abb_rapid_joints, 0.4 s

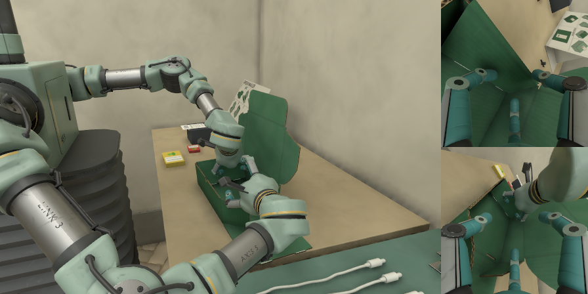R joints 39 43 -38 85 -72 76 141, 521 -133 110, 7 98 -17, 86 2 51, 91, tips 0 -51 147, 47 27 147, -47 28 147. L joints 97 -7 -123 76 -142 124 118, 551 81 69, 26 69 -67, 6 68 73, 66, tips 0 41 144, 35 -21 143, -35 -20 143. Torso joints 314. Base. Camera 287 -734 441, 26 90 -34, 96 -28 -3
T_ROB_R: MoveAbsJ [39.4,42.9,-38.3,85.5,-71.8,75.6,141.0], vmax, fine, tool0;
T_ROB_R: g_MoveTo 90.6;
T_ROB_R: Set_thumb [0.0,-51.2,146.9];
T_ROB_R: Set_index [47.0,27.1,146.5];
T_ROB_R: Set_middle [-46.9,27.6,147.1];
T_ROB_L: MoveAbsJ [97.0,-6.7,-123.5,76.2,-141.9,124.3,117.7], vmax, fine, tool0;
T_ROB_L: g_MoveTo 65.9;
T_ROB_L: Set_thumb [0.0,41.3,143.6];
T_ROB_L: Set_index [34.9,-20.8,143.3];
T_ROB_L: Set_middle [-35.5,-20.4,143.0];
Set_torso [314.0];
Set_base [0.0,0.0,0.0];

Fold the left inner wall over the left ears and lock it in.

T_ROB_R: MoveAbsJ [39.0,42.6,-38.3,84.9,-71.9,75.7,139.4], vmax, fine, tool0;
T_ROB_R: g_MoveTo 93.8;
T_ROB_R: Set_thumb [0.0,-54.9,146.8];
T_ROB_R: Set_index [47.1,26.9,146.5];
T_ROB_R: Set_middle [-47.6,27.0,146.9];
T_ROB_L: MoveAbsJ [93.9,-2.7,-117.8,68.0,-134.7,124.2,114.0], vmax, fine, tool0;
T_ROB_L: g_MoveTo 67.0;
T_ROB_L: Set_thumb [0.0,41.6,143.6];
T_ROB_L: Set_index [36.6,-20.4,143.6];
T_ROB_L: Set_middle [-35.7,-19.8,143.2];
Set_base [0.1,0.1,0.0];
